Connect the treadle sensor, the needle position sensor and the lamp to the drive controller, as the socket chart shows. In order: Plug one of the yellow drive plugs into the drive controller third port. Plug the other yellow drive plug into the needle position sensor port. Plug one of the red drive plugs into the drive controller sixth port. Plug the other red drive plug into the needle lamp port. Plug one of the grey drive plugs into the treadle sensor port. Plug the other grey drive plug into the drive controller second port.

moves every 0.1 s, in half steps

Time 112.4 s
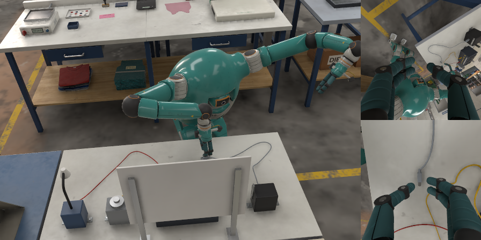C540 R516788539501600500533500405024t500479645i512520646m488520647e442715535 L655740586444581484467460414023t500521646i512480647m488480647e662715663

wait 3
R501500499
R500502497
hold
R500502500
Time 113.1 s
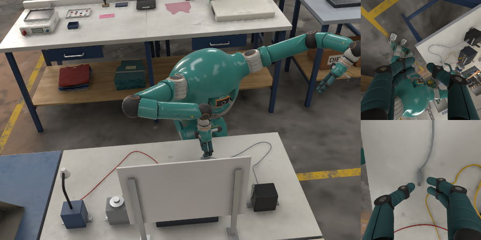C540 R516788538501600500533500405024t500479645i512520646m488520647e442715535 L655740586444581484467460414023t500521646i512480647m488480647e662715663

hold
hold
R504510502
R507520505
R508530506501498501500
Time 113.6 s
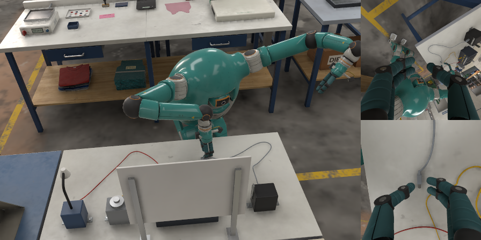C540 R517791539501600500533500406024t500479645i512520646m488520647e443716534 L655740586444581484467460414023t500521646i512480647m488480647e662715663

R508534506
R505532503
R501528501
R501520501
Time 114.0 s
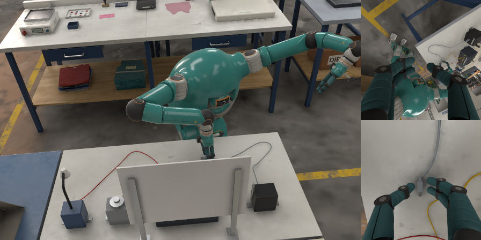C540 R518798540500600501534501406024t500479645i512520646m488520647e446718531 L655740586444581484467460414023t500521646i512480647m488480647e662715663

R500512500
R500506500
hold
hold
Rt500505500i500495500m500495500
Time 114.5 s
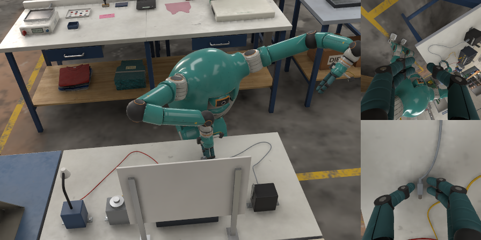C540 R518799540500600500534500406024t500479645i512520646m488520647e447719531 L655740586444581484467460414023t500521646i512480647m488480647e662715663

hold
Rm500495500
Rt500505500i500495500m500495500
Ri500495500m500495500
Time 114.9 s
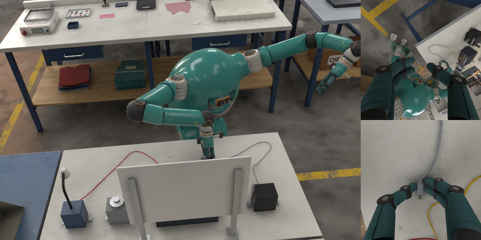C540 R518799540500600500534500406014t500484645i512515647m488515646e447719531 L655740586444581484467460414023t500521646i512480647m488480647e662715663

Rt500505500i500495500m500495500
Rt500505500i500495500m500495500
Rt500499500i500495500m500500499
Rt500507497i500495498m500495498
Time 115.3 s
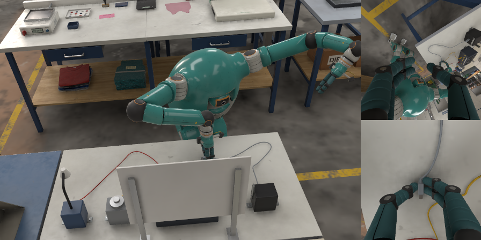C540 R518799540500600500534500406009t500486646i512511647m488512647e447719531 L655740586444581484467460414023t500521646i512480647m488480647e662715663

Rt500518492i500486494m500486495
Rt500528485i500479489m500479490
Rt500529483i500477488m500477489
hold
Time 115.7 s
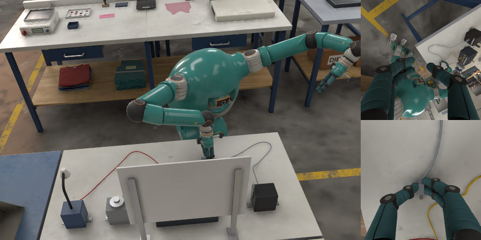C540 R518799540500600500534500406005t500489645i512510646m488511646e447719531 L655740586444581484467460414023t500521646i512480647m488480647e662715663

hold
Rt500527484
R499492501500496500500 L493500498503496500500
R499472501500490500500 L486502496504492502500
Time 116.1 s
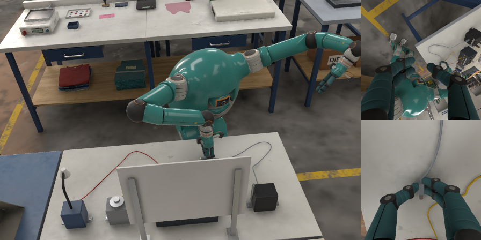C540 R518799540500600500535500406004t500489645i512510646m488511646e446719531 L654740586444581484468461413023t500521646i512480647m488480647e662715663

R506450500499476501500 L475506493507488505500
R516432500497456505500e517470501 L464508492509484508500
R528432502494442508500e539466492 L457510490511480509500
R538446504492432509500e553472485 L453510489512478511500
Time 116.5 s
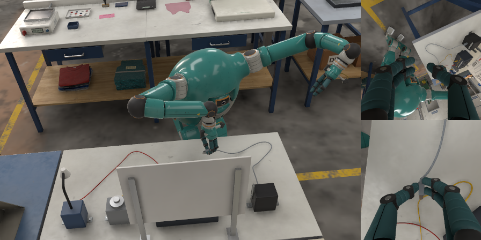C540 R521785540497600497561499421004t500489645i512510646m488511646e450713531 L647742584442580482481466408023t500521646i512480647m488480647e662715665

R544464504491430511500e563478481 L451510487513476512500
R549476504488430511500e569482482 L451510487513476512500
R552482505485428508500e565484485 L451510487512476511500
R549486504486428505500e557486492 L450510488512476511500
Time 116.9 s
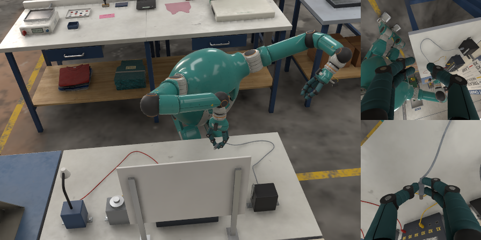C540 R532779541494599486593500464004t500489645i512510646m488511646e464709528 L636744581439577480500475403023t500521646i512480647m488480647e662715666

R549488504484430503500 L450508488513478512500
R549488504484428500500 L450508488513478512500
R548488506485428498500 L451510487512478511500
R546488507483428496500 L451510487512476511500
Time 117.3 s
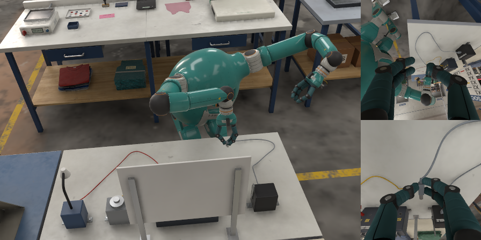C540 R543776541504596474599500517004t500489645i512510646m488511646e473708526 L625746579437574477519485403023t500521646i512480647m488480647e662716666

R544488507483430493500e507496502 L450510488512476511500
R543488510485430492500e496496501 L451510490512476511500
R542486511486430491500e487504501 L453510489512478511500
R540488512488428489500e480512499 L451510487513478512500
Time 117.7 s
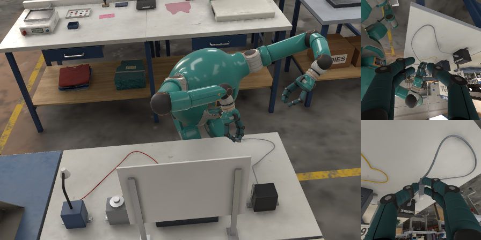C540 R553774543525592471576500565004t500489645i512510646m488511646e473707527 L614748576436571472537497407023t500521646i512480647m488480647e662715666

R539488517489428488500e472512498 L450510488513476512500
R537486518491428484500 L450508488512476511500
R536488522494428484500 L450510488512478511500
R533488525494430484500 L451508487512478511500
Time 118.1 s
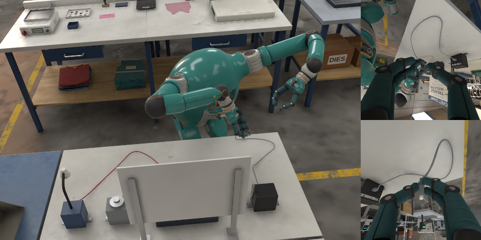C540 R562771548547587485531500595004t500489645i512510646m488511646e467711526 L603750573435569468552510415023t500521646i512480647m488480647e662715664

R531486529497428484500 L451510487512476511500
R529486533501428483500 L451510490513476512500e497486487
R528488534501432483500 L454508490512478511500e497486484
R522490534502440485500 L458506489511482509500
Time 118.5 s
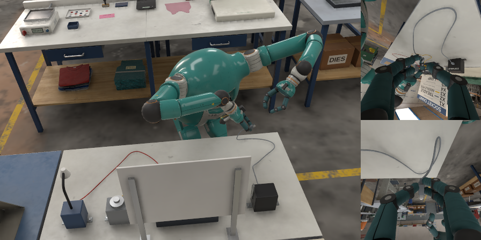C540 R569768556558580513478500598004t500489645i512510646m488511646e464716525 L592752570436567463565522427023t500521646i512480647m488480647e661713660

R517492531504452489500 L466508492508486509500
R511494522502464493500e513512494 L478506496505488506500
R508498515502478496500 L487502498503492503500
R504498507500490497500 L494500500
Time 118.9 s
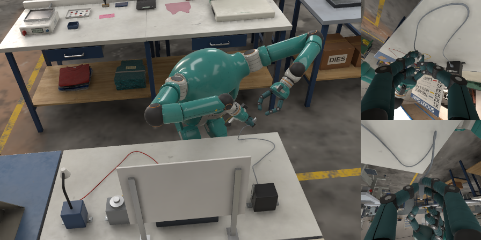C540 R571767561556577531452500588004t500489645i512510646m488511646e466720523 L587753569436566460570529435023t500521646i512480647m488480647e661712658

L497500500
hold
hold
hold
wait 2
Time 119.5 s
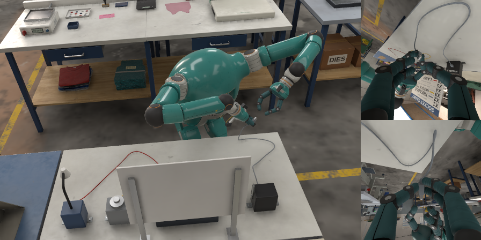C540 R572766562557576531451500587004t500489645i512510646m488511647e466720523 L586753569436566460570529435023t500521646i512480647m488480647e661712657

hold
hold
hold
hold
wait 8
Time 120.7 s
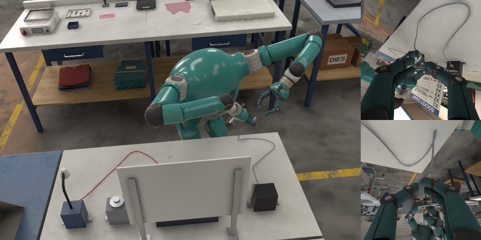C540 R572766562557576531451500587004t500489645i512510646m488511647e466720523 L586753569436566460570529435023t500521646i512480647m488480647e661712657

hold
hold
hold
hold
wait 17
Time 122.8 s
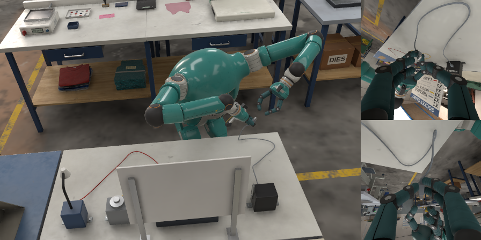C540 R572766562557576531451500587004t500489645i512510646m488511647e466720523 L586753569436566460570529435023t500521646i512480647m488480647e661712657

L495504494503502500500
L488510489504506502500
L481516485505508503500
L478518482505510503500
